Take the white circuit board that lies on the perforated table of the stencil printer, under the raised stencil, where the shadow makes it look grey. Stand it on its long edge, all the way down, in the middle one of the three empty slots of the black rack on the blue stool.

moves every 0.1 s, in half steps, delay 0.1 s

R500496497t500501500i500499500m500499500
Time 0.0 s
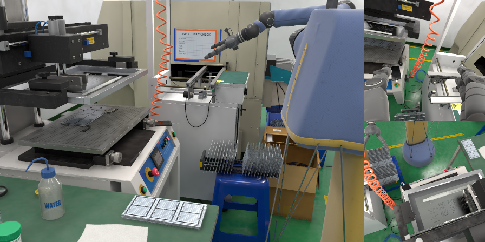C518 R544563756420549534531486594152t500408677i515590678m485590678e719503742

R489486486491502502500t500509500i500491500m500491500
R471470470479508506500t500512500i500488500m500488500
R453458453468512511500t500511499i500489499m500489499
R441448442457514514500t500508499i500490499m500490499
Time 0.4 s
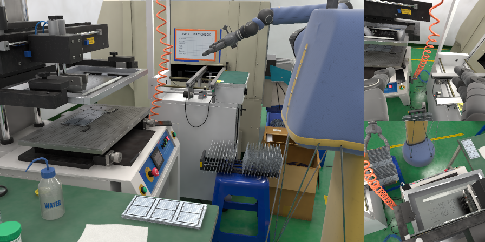C518 R540559752419550532535497594139t500419677i515580679m485580679e716502744

R436444436451516516500t500506500i500489500m500489500
R433442433448518516500t500506500i500488500m500488500
R433444428446520515500t500506500i500488500m500488500
R431446427444522517500t500507500i500488500m500488500
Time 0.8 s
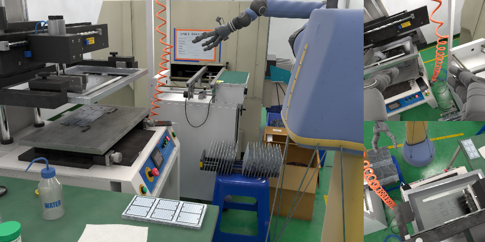C518 R526547738417551524545535582117t500427677i515566678m485566678e701503754

R433450426443522518500t500508500i500488500m500488500e400544552
R436454426443520518500t500509500i500488500m500488500
R442460431446518515500t500509500i500489500m500489500
R452468436452516513500t500509500i500495500m500495500
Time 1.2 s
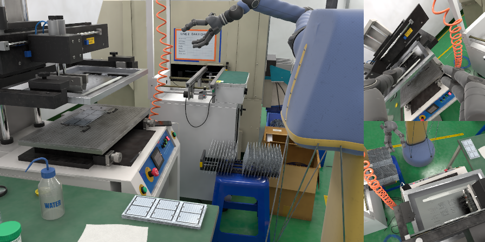C518 R511537723414548515549570552092t500437677i515552678m485552678e677512766

R457472440456516512500t500509500i500497500m500497500
R458474441458516511500t500510500
R459480446459514510500t500499500
R460484447462514510500t500505500i500493500m500493500
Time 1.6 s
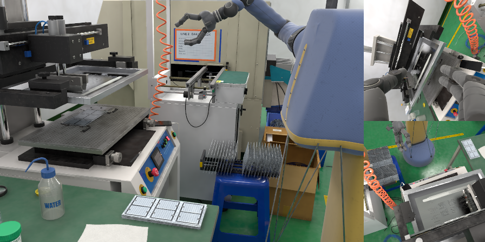C518 R500532710411545509546588515077t500448677i515548678m485548678e643534774

R463484445459516510500i500499500m500499500
R458486434448518511500t500508500i500496500m500496500
R452490423437520514500t500503500i500502500m500502500e409542488
R450498422433520515500i500502500m500502500e437520489
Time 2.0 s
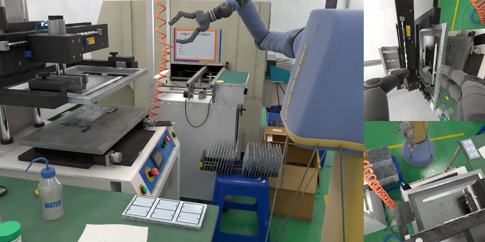C518 R492530699409540505539590481069t500452677i515544678m485544678e623545773

R453504422432520514500t500499500e462498494
R458510426430518512500e465512492
R461516429429518513500e466530489
R463528432429516513500
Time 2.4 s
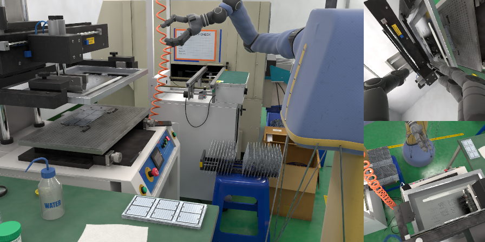C518 R481532683405532500524571433071t500452677i515546678m485546678e606548770

R465532433429514513500
R468538438429514511500
R471542441431512509500
R478542446435510508500e519568492
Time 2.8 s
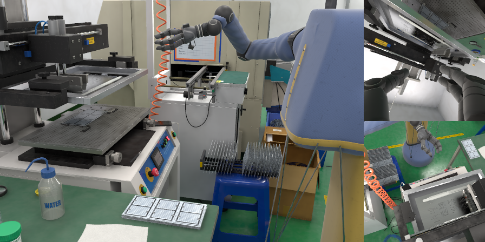C518 R472541668402521497508521403072t500452677i515546678m485546678e594563765

R482542455441508509500e533570494
R486538463445506508500
R488540469451504506500
R488536472454504506500
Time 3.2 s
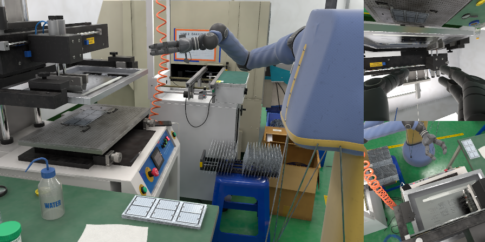C518 R468551660401515495502479402072t500452677i515546678m485546678e597579761

R489540473457504507500
R491540476455504505500
R491542479454504506500
R491544479451504506500
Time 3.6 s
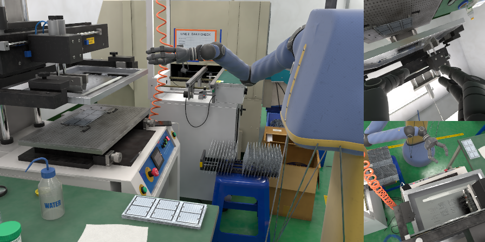C518 R465560655401510494500447415072t500452677i515546678m485546678e602602752

R489554480445506505500
R487562480440506505500
R485570484434508504500
R484572487428508503500e548614403
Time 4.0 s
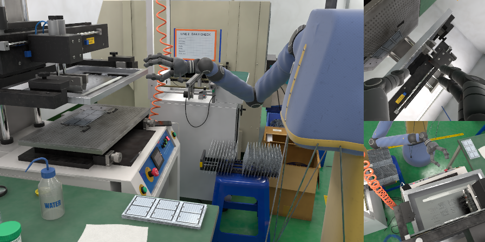C518 R462574651400506494498415447072t500452677i515546678m485546678e609631734

R485576491427508502500
R486574496428508499500
R484572500428508499500
R481566505428510499500
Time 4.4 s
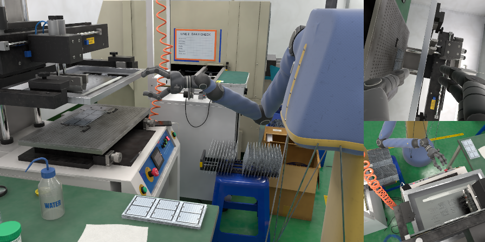C518 R459589651400505497495400494072t500452677i515546678m485546678e616644720

R480564511428510496500
R480562513429512495500
R479556519431514494500e512534447
R478552520430516492500e504530451
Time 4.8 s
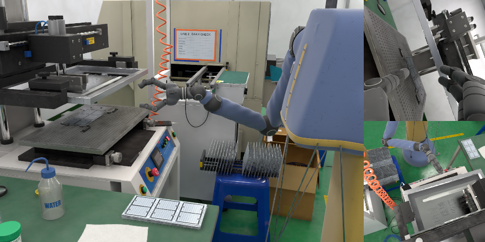C518 R453605654400508503495415553072t500452677i515546678m485546678e622657703

R476546527430518492500
R474542528430520492500
R473536530434520491500
R474528531440520492500
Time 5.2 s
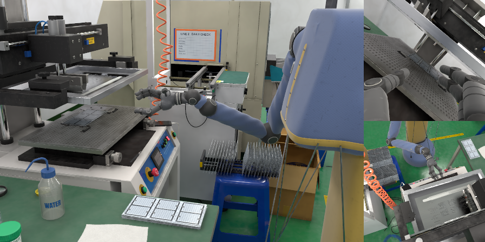C518 R448614660402516509499449586072t500452677i515546678m485546678e621662693

R478518527451520493500
R483512521462516494500e476514460
R490506510478510498500e484506480
R497502505489506499500
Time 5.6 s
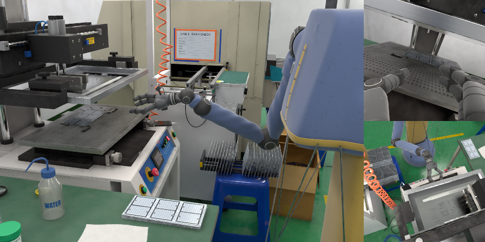C518 R444619666404525515510480598072t500452677i515546678m485546678e616667682

hold
hold
hold
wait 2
R502494496
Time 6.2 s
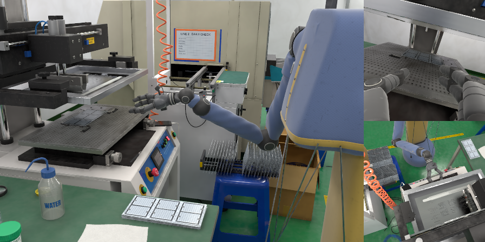C518 R443619667405526515511483598072t500452677i515546678m485546678e615667680

hold
hold
hold
R475500504
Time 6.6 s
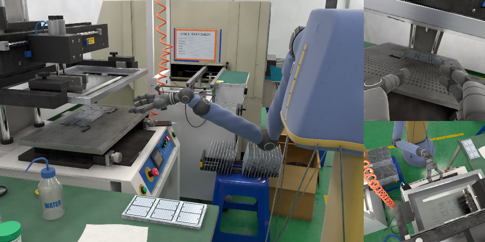C518 R443619667405526515511483598072t500452677i515546678m485546678e615667680

R446506512498502501500
R424510520e439490495
R411512523498504501500e432486495
R403510526498504501500e425482493
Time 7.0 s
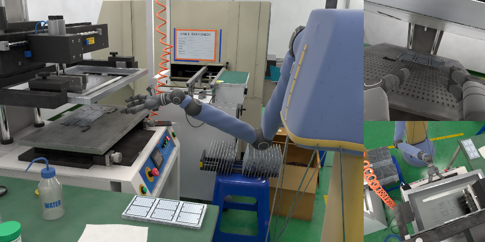C518 R430621671405525517513484598072t500452677i515546678m485546678e607666679

R400512526498502501500e421478491
R399512527497502500500e420476490
R399510527497504500500e416472488
R396510524499504498500e412468489
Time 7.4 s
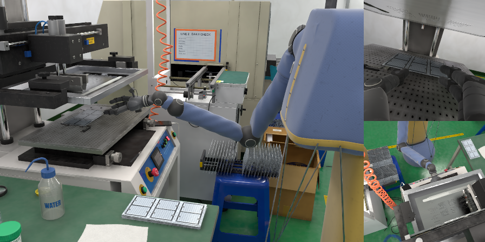C518 R408624677405525518515486598072t500452677i515546678m485546678e590661677

R396510524499502496500e410464490
R395508522498502494500e409456488
R397506521498502494500e408450487
R401504517499500493500e408448487
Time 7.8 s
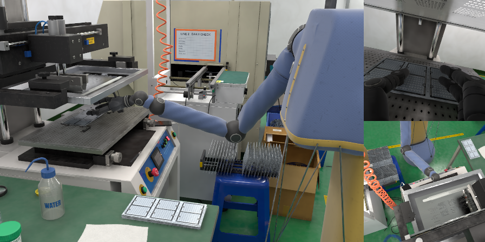C518 R382628683406529520517487598072t500452677i515546678m485546678e566651673

R410504518498500491500e413446488
R427502515498502494500e428452491
R448500508499502496500
R470498504
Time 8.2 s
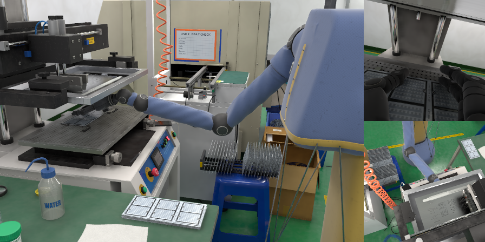C518 R366630687408533521517487598072t500452677i515546678m485546678e554643672

R486496501500500497500
R494496499
hold
hold
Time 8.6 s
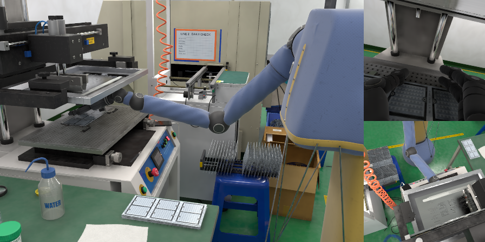C518 R363630688408535521517487598072t500452677i515546678m485546678e549639671

hold
R503506500493500501500
R504514502486500501500
R506512501487500500500
R506504498491500502500
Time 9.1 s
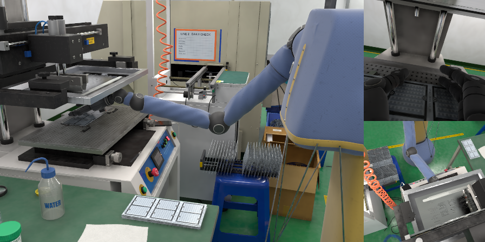C518 R363632688408536518517494598072t500452677i515546678m485546678e550641669

R510504497
R515506496
R513504497
R513506497
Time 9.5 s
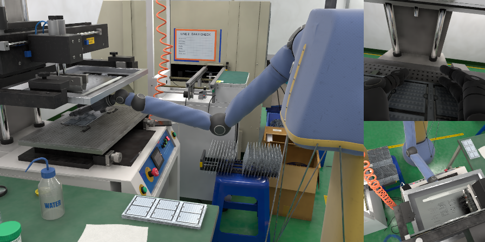C518 R364632688408535517517496599072t500452677i515546678m485547678e551642668

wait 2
Rm500498499
hold
Rm500497499
R503508500
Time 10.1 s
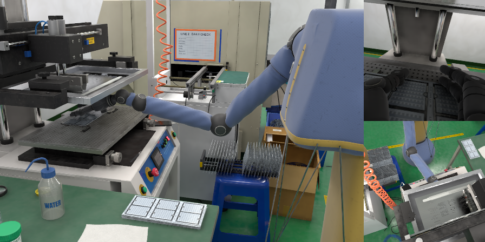C518 R365632687408535517516495599072t500452677i515546678m485548678e551642668

R497508502
R494506499
R494504499
R496502498503502498500
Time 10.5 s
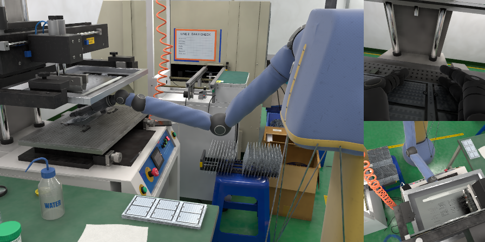C518 R364633688408535517517495599072t500452677i515546678m485546677e551642668

R503504498510500497500
R512502496510500497500
R521500494506500498500m500500501e513506513
R527498492503500498500e516508510
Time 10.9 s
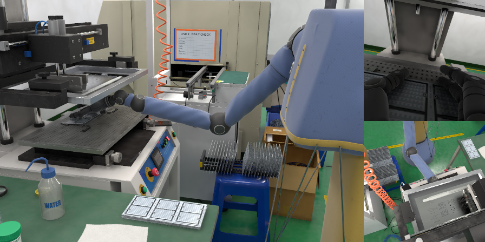C518 R364633688409536519517489598071t500452677i515546678m485545677e551641670

R528500490e516510507
R521500494502500499500e510508502
R512502496e504504502
R506502498
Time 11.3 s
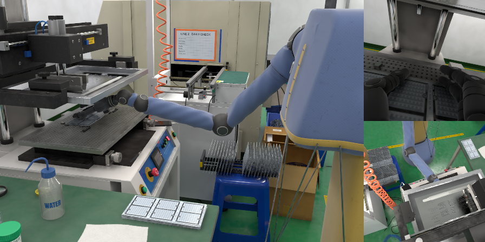C518 R369633686409536520516487598072t500452677i515546678m485546678e554643671

hold
hold
R517500496499500496500
R532500492499498493500t500500499
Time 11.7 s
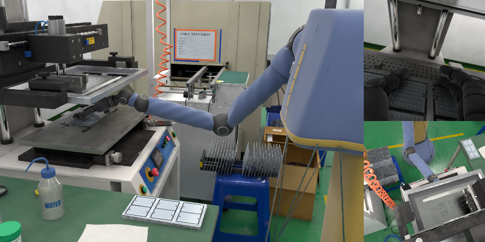C518 R370632686409537520516487598072t500452677i515546678m485547678e555644672

R544500491499498493500
R552502489498500494500m500499499
R560500485497500493500e534524501
R566500483498500491500t500499501e537524501
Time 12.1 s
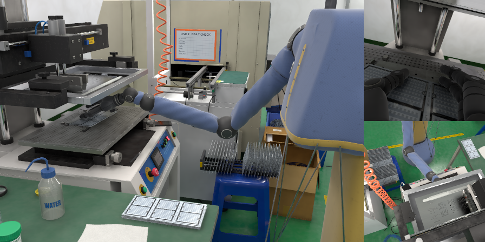C518 R381632684411542519514487598072t500452676i515546678m485547678e562648672

R567500485498502491500e537524498
R567500482498502491500m500499500e539524497
R565502482e541524500
R563504483e544524501
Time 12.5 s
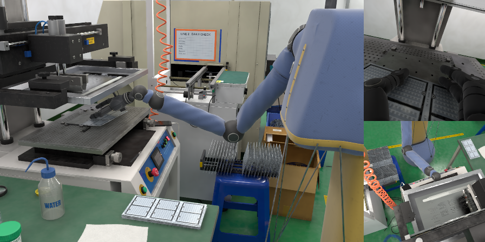C518 R395632681413546519515488598071t500453677i515546678m485546678e571654672

R553504486500500497500e538520503
R541504488t500498500
R527500492t500499500
R515500496m500501500
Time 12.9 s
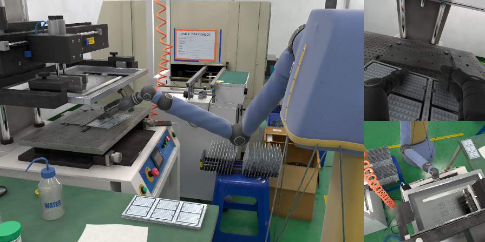C518 R403632679413546519515489598071t500452677i515546678m485546678e577657672

hold
R503500498
hold
hold
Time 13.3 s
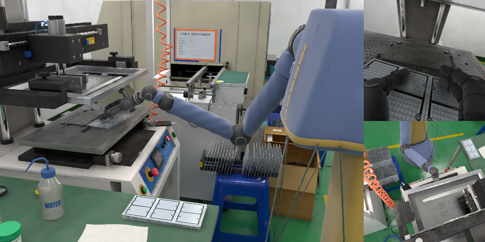C518 R404632679414547519515489598072t500452677i515546678m485547678e578658672

R500496497504510505500
R496494498503518507500
R480494503504516505500
R463498504503508500500e460474511
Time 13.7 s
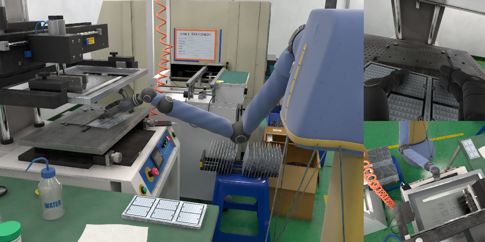C518 R403632679414544526523488597072t500452677i515546678m485547678e578656677

R466508502499504496500
R483516501498502494500
R506512495499500496500
R527506492500498497500
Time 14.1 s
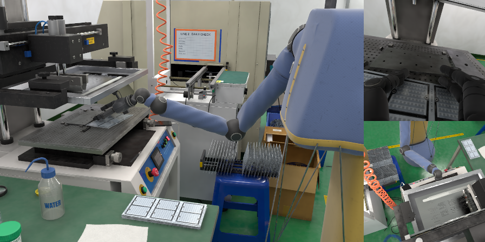C518 R397634680416546528526488596072t500452677i515546678m485547678e571652677

R541506488501496494500
R549506484499494493500m500499501
R556504483498492491500e538524487
R562504481498492491500e542528479
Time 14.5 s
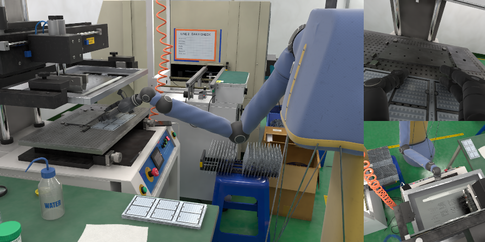C518 R407634677417549524521487597073t500452677i515546678m485549678e578656676

R564506484497492493500m500497500e543532468
R560506485498492494500m500497500e543532461
R551506487498494497500t500501500m500496500e538526464
R540506489e529520469
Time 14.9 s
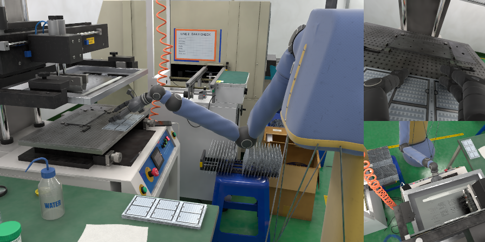C518 R418634674417552520516487598073t500452677i515546678m485548678e585661672

R525506493499498498500e518514478
R513506494m500496499
R507506497
Rm500495499
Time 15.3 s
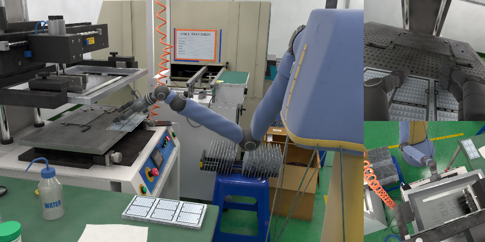C518 R422634673417552519514488598072t500452677i515546678m485548678e589663670

hold
hold
R509486495t500509500i500492500m500491500
R515468493503498500500t500512500i500488500m500488500
R533462484512496508500t500512500i500488500m500488500
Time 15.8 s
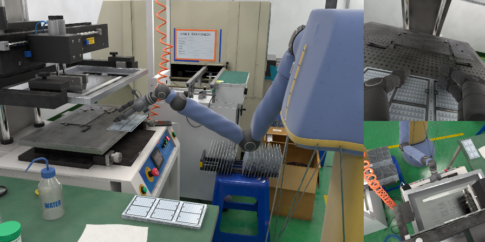C518 R423631673417552519514487598059t500459677i515540678m485540678e589664669

R554470475520492515500t500512500i500488500m500488500
R570482472525490518500t500513500i500488500m500488500e584500573
R573488470529488520500t500513500i500488500m500488500e587500558
R567496469532488518500t500507500i500488500m500488500
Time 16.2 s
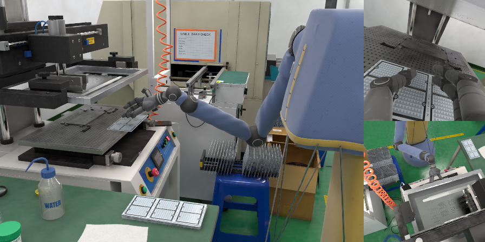C518 R435627668411540520510474596033t500472677i515528678m485528678e600663682

R558500477536490512500t500506500i500495500m500495500
R549504481537490508500i500495500m500495500
R546506484536492507500t500508497i500495498m500495498
R541504488537492504500t500501500i500498500m500498500e536490532
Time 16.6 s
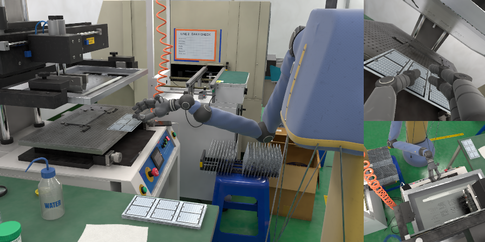C518 R448627664406526521505448585015t500481676i515518678m485518678e616661695

R537506488537492501500e532488533
R534506491537492501500e531488529
R534508491537492501500e533490525
R532508492537494501500e532490523
